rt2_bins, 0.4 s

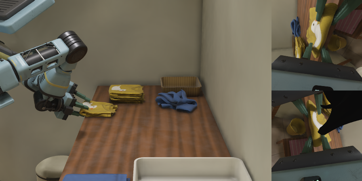R 505 -16 24, 90 7 -42, 43 -25 87, 28. L 548 61 30, 75 -44 -49, -43 24 -87, 29. Base. Camera -116 -1616 649, 46 83 -30, 87 -49 -2

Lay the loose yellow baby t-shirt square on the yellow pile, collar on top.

0 127 128 127 128 128 128 209 127 129 127 128 128 128 210 128 128 128
